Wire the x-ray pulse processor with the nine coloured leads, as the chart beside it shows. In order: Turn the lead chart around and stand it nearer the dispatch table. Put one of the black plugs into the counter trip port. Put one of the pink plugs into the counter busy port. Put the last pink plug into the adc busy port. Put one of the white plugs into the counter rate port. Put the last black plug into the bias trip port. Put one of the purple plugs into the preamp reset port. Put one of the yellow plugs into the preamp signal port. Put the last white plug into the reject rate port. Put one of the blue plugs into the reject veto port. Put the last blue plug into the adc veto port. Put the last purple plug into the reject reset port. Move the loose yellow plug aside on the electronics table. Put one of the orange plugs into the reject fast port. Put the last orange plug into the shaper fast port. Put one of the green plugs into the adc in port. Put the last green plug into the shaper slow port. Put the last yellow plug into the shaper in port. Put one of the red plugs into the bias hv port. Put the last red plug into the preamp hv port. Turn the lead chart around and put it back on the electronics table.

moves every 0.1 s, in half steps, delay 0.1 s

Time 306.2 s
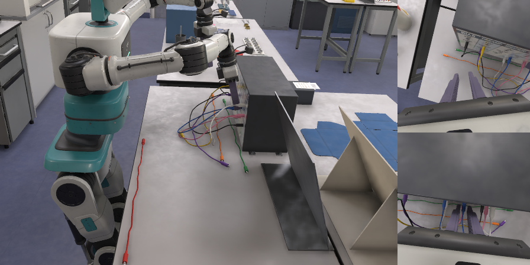C529 R542655576528596502505500400021e497585505 L513636639513599507546500411030e447577683

R487424481500508504500
R488422461500512504500 L500500494500502500496
R485446427500514504500 L505500468500510500500
R480478399500514506509 L509500436500518500500
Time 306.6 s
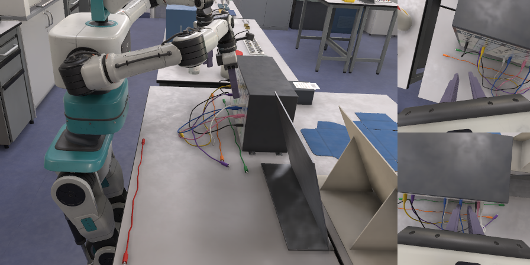C529 R539640572526596500499500400021e496578501 L513636639513599506546500411030e447576683

R479494385500514506500e490488399 L512500404500528498500e548474462
R477498385500514506500e482490397 L515500385500534498500e558468448
R475500385500514506500 L513502378500536498500e567472439
R475502385500514506500 L515502377500538498500e567478433
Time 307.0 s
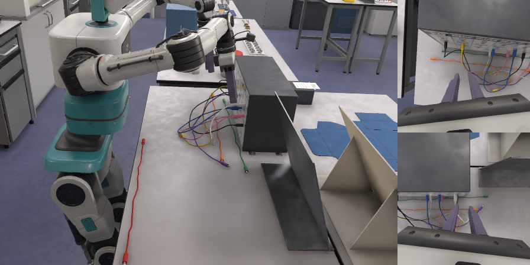C529 R535636548523597498489501401030e493575479 L516636620514599504527500404026e458571674

R475502385500514506500 L515502375500540498500e563482427
R477502385500512506500 L515502375498538498500e559486422
R477500387500512506500 L515500375498538498500e556492418
R477500387500514506500 L515500375498538498500e552496414
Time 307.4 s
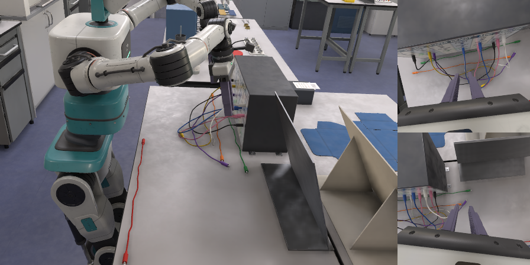C529 R529636523520598497479501402030e485576457 L519637592516599500498501400026e472567658

R477500387500514506500 L517502375498538498500e546500410
R477500387500514506500 L517502375498538498500e540504408
R477500393500512506500 L515502377498538496500e534510405
R480500403500512504500 L517500377498538496500e528514403
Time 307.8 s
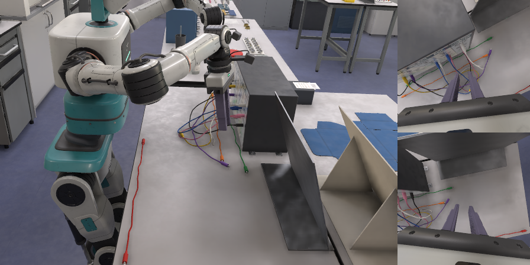C529 R524636498516599496469501405030e472580439 L523637564516599495469500405026e483567637

R483500423500510502500 L517504377496540498500e522518399
R488500445500506502500 L517514381496542498500
R495500472 L514550405498544496500
L511586434496544496500
